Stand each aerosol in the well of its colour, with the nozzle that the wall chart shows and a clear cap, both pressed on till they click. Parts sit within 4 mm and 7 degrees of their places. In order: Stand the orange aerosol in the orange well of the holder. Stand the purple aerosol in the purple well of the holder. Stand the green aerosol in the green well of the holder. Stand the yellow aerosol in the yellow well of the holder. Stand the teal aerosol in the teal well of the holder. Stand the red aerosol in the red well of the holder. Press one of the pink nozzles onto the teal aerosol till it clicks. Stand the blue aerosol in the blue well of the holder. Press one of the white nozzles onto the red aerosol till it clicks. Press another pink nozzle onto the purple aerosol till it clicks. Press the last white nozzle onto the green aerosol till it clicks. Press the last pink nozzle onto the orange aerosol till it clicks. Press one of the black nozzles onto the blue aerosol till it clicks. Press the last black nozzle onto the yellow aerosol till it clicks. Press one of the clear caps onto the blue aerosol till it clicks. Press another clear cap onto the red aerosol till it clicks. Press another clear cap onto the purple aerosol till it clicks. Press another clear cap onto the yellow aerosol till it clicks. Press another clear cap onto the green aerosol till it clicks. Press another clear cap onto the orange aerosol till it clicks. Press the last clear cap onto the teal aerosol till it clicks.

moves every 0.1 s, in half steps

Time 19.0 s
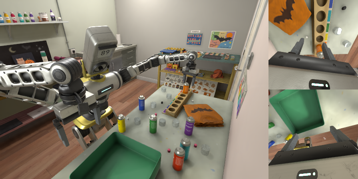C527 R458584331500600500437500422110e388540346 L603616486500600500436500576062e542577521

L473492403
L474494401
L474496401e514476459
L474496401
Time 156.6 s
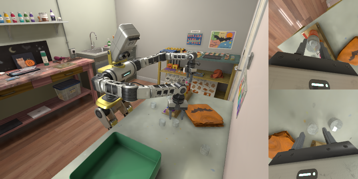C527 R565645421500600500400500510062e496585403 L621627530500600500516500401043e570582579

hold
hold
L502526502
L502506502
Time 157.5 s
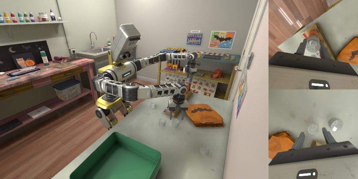C527 R565646421500600500400500510062e496585403 L621627530500600500516500401043e569582579

hold
hold
hold
L500496500
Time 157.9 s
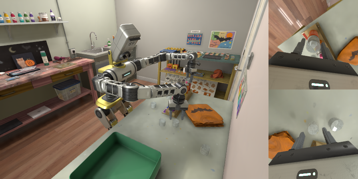C527 R565646421500600500400500510062e496585403 L621627530499600500516500401054e569582579

L500474500
L500456500
L500460498e501478492
L500476500
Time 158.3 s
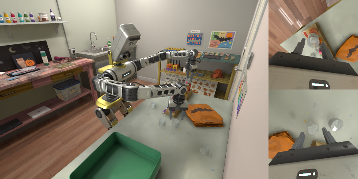C527 R565646421500600500400500510062e496585403 L621620530500600499516500401054e569580578

hold
L500498500
L500500500500500500460
L500500500500500500460
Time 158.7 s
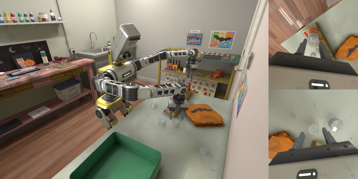C527 R565646421500600500400500510062e496585403 L621619530499600499516500401027e569579578

L500500500500500500470
hold
L500502498
L500510500
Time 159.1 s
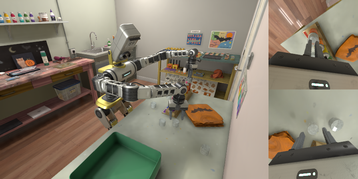C527 R565646421500600500400500510062e496585403 L621619530500600499516500401012e569579578

L500518500
L500526500
L500530500
L502538502
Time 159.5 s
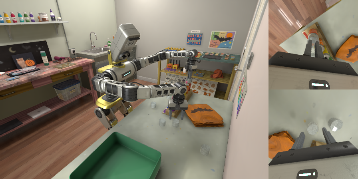C527 R565645421500600500400500510062e496585403 L621621530501600499516499401012e569580578

L502544502
hold
hold
R504528500
R504552500 L502540502
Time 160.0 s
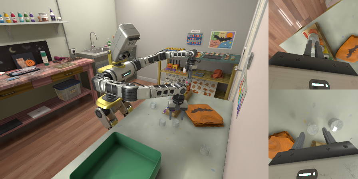C527 R565646421501600500400500510062e496586403 L621621530501600499516499401012e569580578

R504556500 L502518502
R504542500498500500500 L502496502
R502522500 L502492502
L500492500
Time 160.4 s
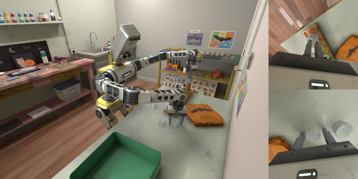C527 R565657421500600500400500510062e496590403 L621620530499600500516500401012e570580578

hold
R502500500500500500474
hold
hold
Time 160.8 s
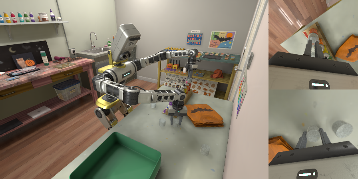C527 R566656421500600500400500510042e497590403 L621620530499600500516500401012e569579578

hold
R500498500
R500480500 L496494500
R500458502 L490488497
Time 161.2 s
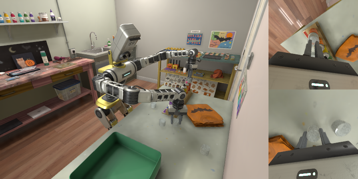C527 R566655421500600500400500510040e497589403 L621619530499600500516500401012e569579578

R499432510 L467484487
R500414518 L444486478500500500540
R501406528 L425494470500500500540
R502412538 L415506465500500500538
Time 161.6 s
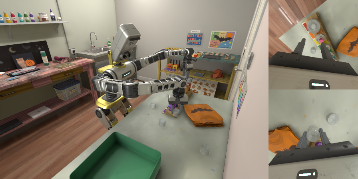C527 R566635426500600500400501510040e496581404 L608617524500600500516500401062e568579581

R503420553 L413518465
R504428563e517456534 L413526465
R503438575 L417534466
R504452581 L419544466
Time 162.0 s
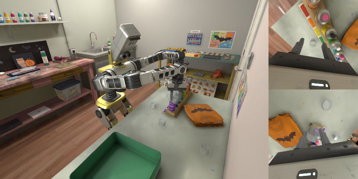C527 R566622438500600500400500510040e500572411 L591622518500600500516500401062e566581584

R504470581 L425554470
R503488575 L434562473e502504498
R501514548 L448568479e505508494
R502536520 L463568484
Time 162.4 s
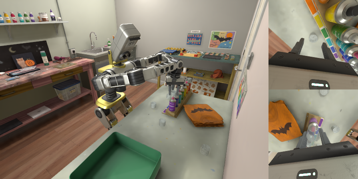C527 R567620454500600499400500510040e504570418 L576637512500600500516500401062e567583583

R502546504 L479560490
R500544500 L492546495
R500528498 L498528500
R500514498 L500514500
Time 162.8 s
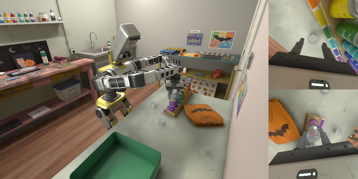C527 R567627454500600500400500510042e505574417 L574645511500600500516500401062e568586583

R500506500
hold
R500506500500500502504 L502500500
hold
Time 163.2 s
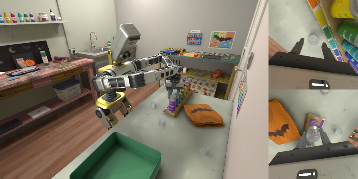C527 R567627454500600500401500510043e505574417 L574646511500600500516500401062e568586583

hold
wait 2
R500518500
R500530500
R500538500
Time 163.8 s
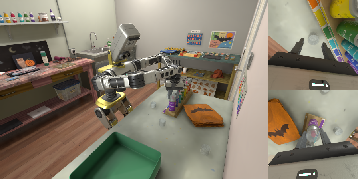C527 R567627454500600500401500510043e505574417 L574645511500600499516499401062e568586583

R500546500
hold
R500548500
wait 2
L504528498
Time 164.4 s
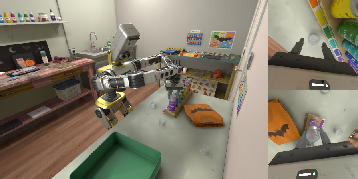C527 R567627454500600500401500510043e505574417 L574646511500600499516499401062e568586583

R500544500 L504552498
R500526500 L504554500502498500500
R500506500 L502542498
R500502500 L502522498500500500500
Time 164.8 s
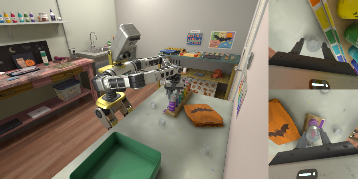C527 R567627454500600500401500510043e505574417 L574657511500600500517500401062e569589582

L500506500
R500502500
R500502500500500500519 L500500500500500500473
hold
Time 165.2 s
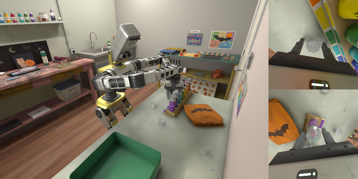C527 R567628454500600500400500510062e505574417 L574656511500600500517500401062e569590582

hold
hold
hold
hold
R500496500 L500498500
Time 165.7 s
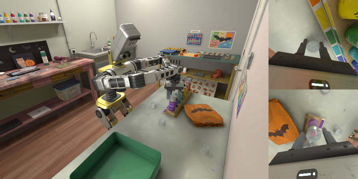C527 R567627454500600500401500510062e505574417 L574656511500600500517500401040e569589582

R500480500 L500480500
R502462496502502500500 L500458500
R504452484504508498500 L504432498
R507456469508518499500 L510414499e496466504
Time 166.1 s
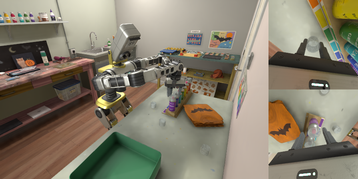C527 R567620452500600501401500513062e504571417 L575648511500600500517500401040e568587582

R510470455512526497500 L520406496
R515484445515530495500 L529408493
R516496441517532496500 L541416488
R516504443517532496500 L554424487
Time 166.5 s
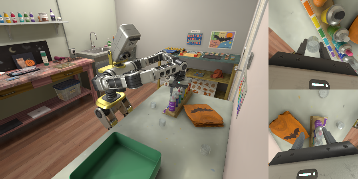C527 R570616443504599510405500530062e500572412 L580630510500600500517500401040e569580580

R518510441515534493500 L568436485
R518512441515534491500 L578452484
R518516441513532491500 L578474482
R518516441513532491500 L570494483
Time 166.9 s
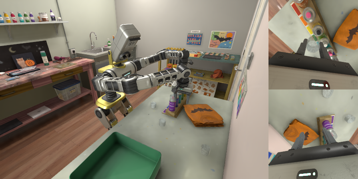C527 R574618429514597520417500556062e496576405 L597617506499600500517500401040e571576572

R518518439513534489500 L545520490
R518518439511534487500e475516469 L520542496
R518520439511532487500e476514474 L506546499
R518522439511532487500 L500542500
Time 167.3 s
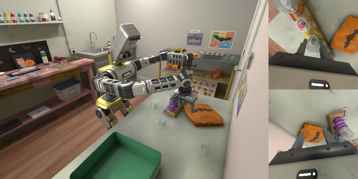C527 R578622416527593524434500575062e491580399 L603624504500600500517500401041e573578569

R518524437509532487500 L500528500
R518524437507532487500 L500516500500500500504
R518522437508534485500
R518526437508534485500
